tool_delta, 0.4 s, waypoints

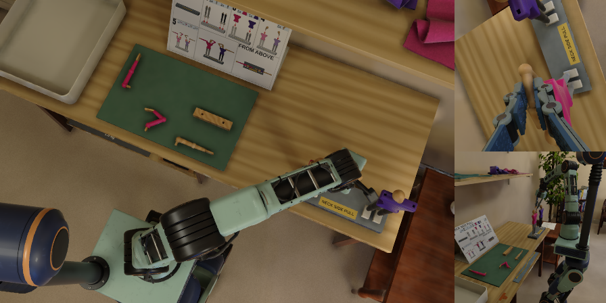R 331 1145 260, 34 92 18, -47 33 -82, 11. Base. Camera 1481, 0 96 27, 100 0 0

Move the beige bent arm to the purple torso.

R513488478503498500489
